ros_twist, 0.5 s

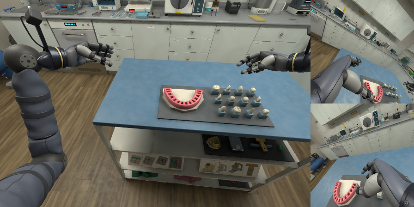R 653 -289 221, 3 83 -55, 100 -7 -5, 27, tips 15 17 124, 15 75 125, 6 44 74, -10 40 66, -21 39 59. L 567 210 289, 26 -90 -35, -96 -29 5, 96, tips 15 12 123, 21 -106 124, 4 -106 125, -13 -107 122, -28 -104 102. Camera 131 8 523, 69 7 -72, 10 -100 0

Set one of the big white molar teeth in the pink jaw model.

right_twist: {linear: {x: 0.052, y: 0.019, z: -0.023}, angular: {x: -0.01, y: -0.02, z: 0.16}}
right_gripper: {position: 0.027}
right_thumb: {thumb_x: 0.000, thumb_y: 0.000, thumb_z: 0.000}
right_index: {index_x: 0.000, index_y: 0.000, index_z: 0.000}
right_middle: {middle_x: 0.000, middle_y: 0.000, middle_z: 0.000}
right_ring: {ring_x: 0.000, ring_y: 0.000, ring_z: 0.000}
right_little: {little_x: 0.000, little_y: 0.000, little_z: 0.000}
left_twist: {linear: {x: 0.000, y: 0.000, z: 0.000}, angular: {x: 0.00, y: 0.00, z: 0.00}}
left_gripper: {position: 0.096}
left_thumb: {thumb_x: 0.000, thumb_y: 0.000, thumb_z: 0.000}
left_index: {index_x: 0.000, index_y: 0.000, index_z: 0.000}
left_middle: {middle_x: 0.000, middle_y: 0.000, middle_z: 0.000}
left_ring: {ring_x: 0.000, ring_y: 0.000, ring_z: 0.000}
left_little: {little_x: 0.000, little_y: 0.000, little_z: 0.000}
